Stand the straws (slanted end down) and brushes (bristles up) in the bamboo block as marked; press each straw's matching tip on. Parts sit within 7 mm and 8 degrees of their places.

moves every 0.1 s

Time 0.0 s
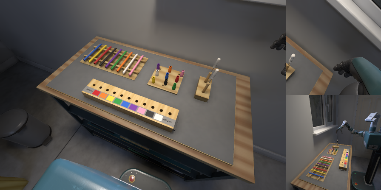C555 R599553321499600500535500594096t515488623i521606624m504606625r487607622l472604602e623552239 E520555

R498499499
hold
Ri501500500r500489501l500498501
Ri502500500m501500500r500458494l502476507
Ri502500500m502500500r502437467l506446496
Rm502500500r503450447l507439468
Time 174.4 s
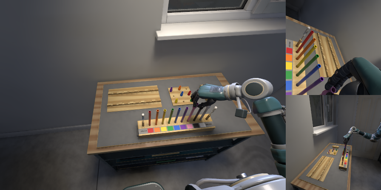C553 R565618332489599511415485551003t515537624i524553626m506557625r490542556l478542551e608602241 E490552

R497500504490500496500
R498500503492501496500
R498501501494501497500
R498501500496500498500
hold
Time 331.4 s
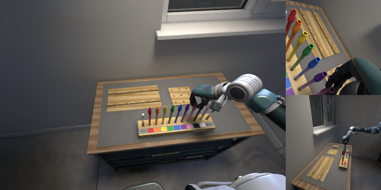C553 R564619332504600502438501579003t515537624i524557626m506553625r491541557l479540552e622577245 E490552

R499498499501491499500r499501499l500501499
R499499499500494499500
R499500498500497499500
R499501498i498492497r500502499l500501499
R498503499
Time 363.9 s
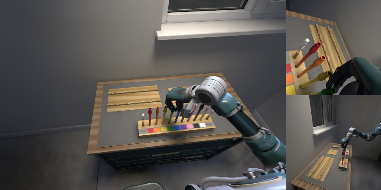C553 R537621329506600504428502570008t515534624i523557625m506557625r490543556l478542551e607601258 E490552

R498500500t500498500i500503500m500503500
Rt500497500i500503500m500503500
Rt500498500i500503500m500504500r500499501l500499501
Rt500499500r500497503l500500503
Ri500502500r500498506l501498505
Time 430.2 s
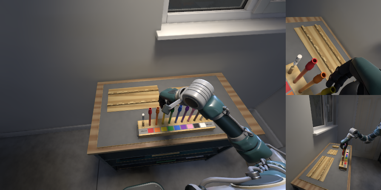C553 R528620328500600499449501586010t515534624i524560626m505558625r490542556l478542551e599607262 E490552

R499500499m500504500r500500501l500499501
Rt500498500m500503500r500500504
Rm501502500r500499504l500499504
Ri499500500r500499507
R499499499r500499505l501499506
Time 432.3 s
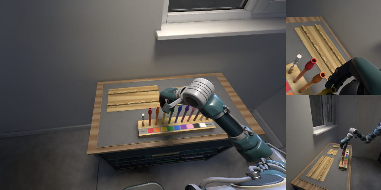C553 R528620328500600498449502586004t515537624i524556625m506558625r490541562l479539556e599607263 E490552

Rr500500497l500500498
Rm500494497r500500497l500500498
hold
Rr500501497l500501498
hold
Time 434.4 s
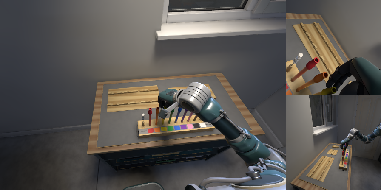C553 R527621328505600503449500586011t514534624i524559625m506560625r490543556l478542551e599607263 E490552

Ri500504500m500502500r500499501l500499501
Rr501497503
Rr500498506l501498505
R499498499t501499500l501499503
R499491500500500502500r500500503l501499506
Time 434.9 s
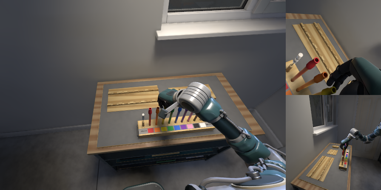C553 R527620328505600503449500586015t515532624i524562625m506562625r490540561l478540555e599607263 E490552

R500483501499500505500m500501500r500500502
R500482501499500506500r500500502l500499504
R500485500499500505500r500500502l500500502
R499491499r500500502l500500501
R499496499500500501500r500500502
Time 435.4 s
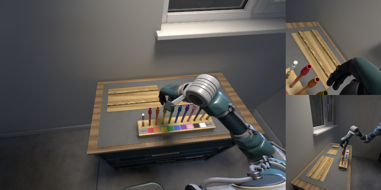C553 R527613328497600502449497586016t515531624i524562625m507563625r490540565l478539559e600605264 E490552

Rr500500502
hold
R500499500t500496500i500504500m500504500
R505495505500499500500t500490500i500510500m500509500
R511489512500497500500t500486500i500514500m500513500
R519484519500496500500
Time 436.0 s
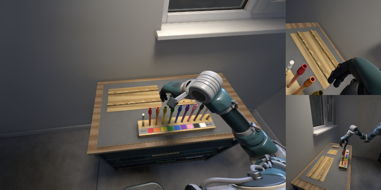C553 R529612330497600502448497586029t515525624i524569625m507569625r490540566l478539559e601603265 E490552

R523480523500495500500
R525479525500495500500
R525478525500495500500
R524479524500495500500
R521482521501495500500
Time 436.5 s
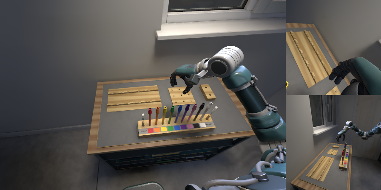C553 R543600344497600501440497580045t515517624i524577625m507576625r490540566l478539559e605595271 E490552

R516486516501496500500
R511490510
R505494504500499499500
hold
hold
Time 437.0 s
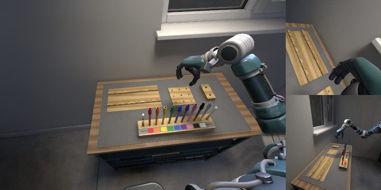C553 R549596350497600502437497577045t515517624i524577625m507576625r490540566l478539559e606591274 E490552

R499500499
hold
hold
hold
hold
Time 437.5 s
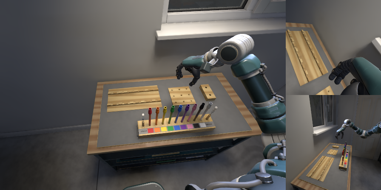C553 R549596350497600502437497577045t515517624i524577625m507576625r490540566l478539559e606591274 E490552

hold
hold
hold
hold
hold
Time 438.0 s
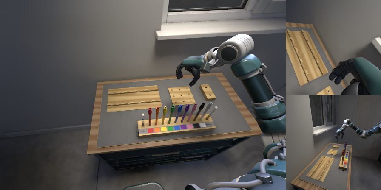C553 R549596350497600502437497577045t515517624i524577625m507576625r490540566l478539559e606591274 E490552

done
